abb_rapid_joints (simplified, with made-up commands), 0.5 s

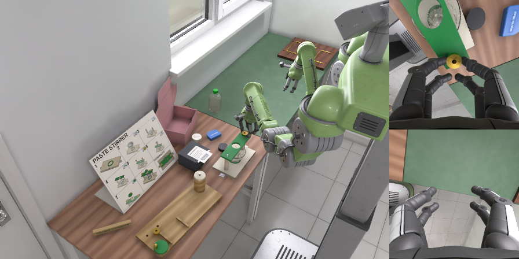R joints 45 -13 51 95 62 -150 89, 386 -501 269, 24 -24 -94, 27 -91 30, 66, tips 19 -41 147, 18 41 147, -18 41 147, -18 -41 146. L joints -46 25 25 50 137 124 -27, 453 -186 129, 0 0 -100, 87 -49 0, 23, tips 19 19 147, 18 -20 147, -18 -11 144, -18 9 144. Torso joints 789. Base. Camera -28 1017 1275, 41 -62 -67, -83 -56 0
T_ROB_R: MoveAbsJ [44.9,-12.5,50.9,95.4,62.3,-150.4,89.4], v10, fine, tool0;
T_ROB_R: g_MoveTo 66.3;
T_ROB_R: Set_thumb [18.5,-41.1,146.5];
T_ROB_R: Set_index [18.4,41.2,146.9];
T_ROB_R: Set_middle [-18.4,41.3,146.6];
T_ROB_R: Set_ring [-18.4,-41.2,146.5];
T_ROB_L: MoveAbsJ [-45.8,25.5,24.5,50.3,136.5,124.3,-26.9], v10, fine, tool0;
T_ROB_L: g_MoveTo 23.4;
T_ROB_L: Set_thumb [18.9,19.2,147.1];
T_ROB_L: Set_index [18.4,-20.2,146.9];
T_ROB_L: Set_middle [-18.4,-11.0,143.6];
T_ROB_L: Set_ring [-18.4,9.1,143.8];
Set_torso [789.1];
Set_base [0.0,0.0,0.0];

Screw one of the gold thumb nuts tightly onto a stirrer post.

T_ROB_R: MoveAbsJ [44.8,-12.5,50.9,95.4,62.3,-150.4,89.4], v10, fine, tool0;
T_ROB_R: g_MoveTo 66.1;
T_ROB_R: Set_thumb [18.5,-41.2,146.5];
T_ROB_R: Set_index [18.4,41.4,146.8];
T_ROB_R: Set_middle [-18.4,41.6,146.7];
T_ROB_R: Set_ring [-18.4,-41.5,146.5];
T_ROB_L: MoveAbsJ [-44.8,17.2,36.2,46.9,136.6,124.7,-97.9], v100, fine, tool0;
T_ROB_L: g_MoveTo 7.6;
T_ROB_L: Set_thumb [18.2,3.3,141.4];
T_ROB_L: Set_index [18.4,0.3,139.2];
T_ROB_L: Set_middle [-18.4,-1.4,139.8];
T_ROB_L: Set_ring [-18.4,-0.8,139.8];
